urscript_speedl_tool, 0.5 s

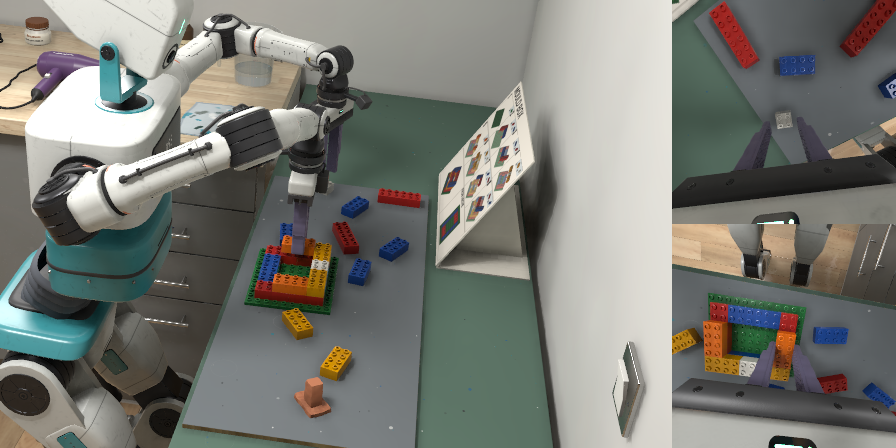R 13 964 1589, 0 100 0, 9 0 100, 30. L 62 964 1907, 0 100 0, -48 0 -88, 48. Base. Camera 1024, 4 50 87, 100 -9 0

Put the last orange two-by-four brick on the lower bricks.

speedl(in_tool([0.000, 0.006, 0.013, 0.00, 0.00, 0.00]), a=5) # right
rq_move(214) # right
speedl(in_tool([0.000, 0.000, 0.000, 0.00, 0.00, 0.00]), a=5) # left
rq_move(159) # left
set_base([0.000, 0.000, 0.000])
